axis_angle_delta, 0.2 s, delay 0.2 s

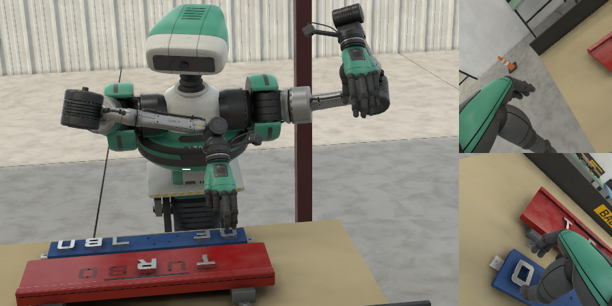R 448 56 68, 1 0 -100, 100 0 1, 57, tips 15 10 124, 23 83 126, 7 83 126, -10 41 66, -21 39 59. L 446 361 332, 0 0 -100, -100 0 0, 96, tips 15 12 123, 21 -106 124, 4 -106 125, -13 -107 122, -28 -104 102. Base. Camera 2116 -98 811, -94 9 -32, 11 99 -4

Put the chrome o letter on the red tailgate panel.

right position: -0.3 0.2 -0.7; rotation: -0.03 0.99 0.14 0.3; thumb: 0.0 0.0 0.0; index: 0.0 0.0 0.0; middle: 0.0 0.0 0.0; ring: 0.0 0.0 0.0; little: 0.0 0.0 0.0
left position: 0.0 0.0 0.0
base: 0.0 0.0 0.0
